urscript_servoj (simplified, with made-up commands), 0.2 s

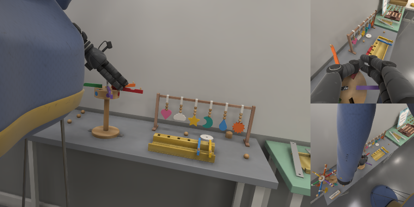R joints 120 -17 -139 114 -76 7 -2, 652 -61 230, 35 -65 -68, -88 -47 -1, 0, tips 0 -6 174, 15 3 175, -15 5 176. Torso joints 775. Base. Camera -210 -390 404, 94 20 -26, 23 -97 9
servoj([2.0968, -0.2957, -2.4241, 1.9977, -1.3181, 0.1300, -0.0349])
rq_move(255)
set_thumb([0.000, -0.006, 0.174])
set_index([0.015, 0.003, 0.175])
set_middle([-0.015, 0.005, 0.176])
set_torso([0.775])
set_base([0.000, 0.000, 0.0000])

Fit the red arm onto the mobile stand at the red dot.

servoj([2.0968, -0.2955, -2.4243, 1.9977, -1.3182, 0.1304, -0.0357])
set_thumb([0.000, -0.009, 0.173])
set_index([0.015, 0.009, 0.176])
set_middle([-0.015, 0.009, 0.176])
